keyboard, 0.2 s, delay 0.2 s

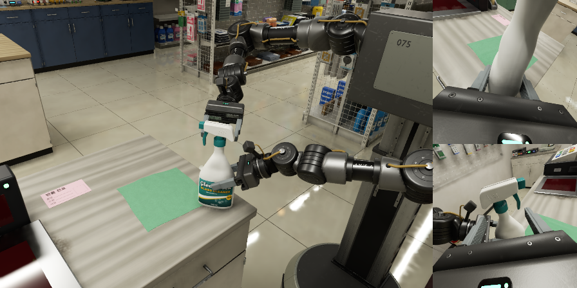R 29 433 786, -16 28 -95, -99 -1 17, 82. L 30 559 742, -87 47 14, 16 0 99, 56. Camera 649, 2 51 86, 100 -5 0

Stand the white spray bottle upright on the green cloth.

L> x10
